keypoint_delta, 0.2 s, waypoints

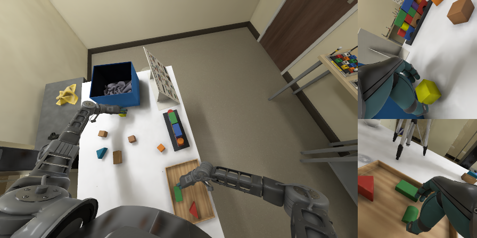R 51 849 -107, 6 98 -18, -95 0 -31, 60, tips 15 9 125, 24 85 126, 7 84 125, -10 41 66. L -455 848 392, 0 93 37, -100 1 -3, 62, tips 15 -8 124, 24 -85 126, 7 -85 125, -10 -40 66. Base. Head 17 69. Camera 903, 0 93 36, 100 0 0

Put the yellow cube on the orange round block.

R500500500504500501495500498t499499500i500499500m500500500r500500500 L501521500494499500503499500t500501500i500499500m500500500r500501500 B500500500
